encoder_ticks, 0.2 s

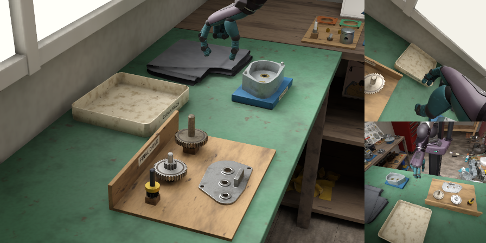R joints -53 25 -45 110 32 17 -14, 547 122 229, 0 0 -100, 100 4 0, 53, tips 15 12 124, 24 79 125, 6 82 125, -10 40 66, -22 39 60. Torso joints 689. Camera -77 1358 770, 45 -76 -47, -86 -51 1
1448,2331,1531,3298,2413,2246,1889,53,15,12,124,24,79,125,6,82,125,-10,40,66,-22,39,60,689

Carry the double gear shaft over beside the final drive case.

1379,2396,1545,3277,2423,2221,1953,45,15,15,124,24,75,125,6,77,125,-10,41,66,-21,39,60,689
